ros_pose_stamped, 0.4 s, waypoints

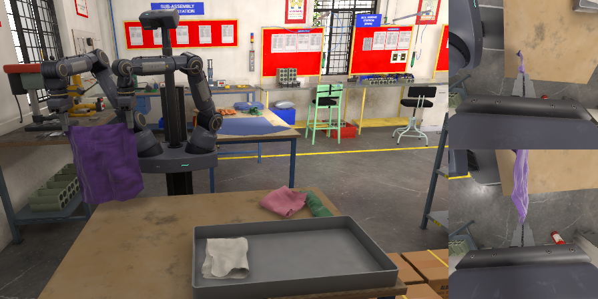R 394 -390 396, 0 0 -100, 100 0 0, 2. L 397 -136 396, 0 0 -100, 100 -1 0, 2. Base. Camera 1577 139 665, -94 8 -32, 10 100 -3
right_pose: {position: {x: 0.3942, y: -0.3895, z: 0.3962}, orientation: {x: -0.708, y: -0.706, z: 0.000, w: 0.002}}
right_gripper: {position: 0.0019}
left_pose: {position: {x: 0.3967, y: -0.1357, z: 0.3959}, orientation: {x: -0.710, y: -0.704, z: 0.001, w: 0.003}}
left_gripper: {position: 0.0019}
base: {forward: 0.0000, left: 0.0000, turn_left: 0.000}

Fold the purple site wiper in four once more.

right_pose: {position: {x: 0.4092, y: -0.3881, z: 0.3675}, orientation: {x: -0.709, y: -0.705, z: 0.000, w: 0.001}}
right_gripper: {position: 0.0000}
left_pose: {position: {x: 0.4117, y: -0.1341, z: 0.3672}, orientation: {x: -0.710, y: -0.704, z: 0.001, w: 0.002}}
left_gripper: {position: 0.0004}
base: {forward: -0.0001, left: -0.0001, turn_left: 0.000}
